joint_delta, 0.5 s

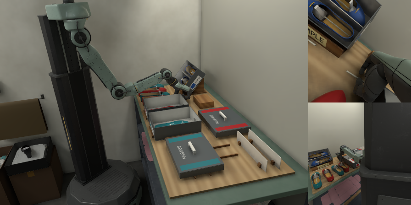R joints -58 19 87 -4 -70 6, 405 541 22, 0 0 -100, 61 79 0, 5, tips 22 39 129, 24 74 131, 8 53 90, -13 49 80. Torso joints 646. Base. Camera 1367 -787 767, -62 66 -41, 75 66 -7

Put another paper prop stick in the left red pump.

R498493486500527505499t500500500i500499499m500500500r500500500 B500500500
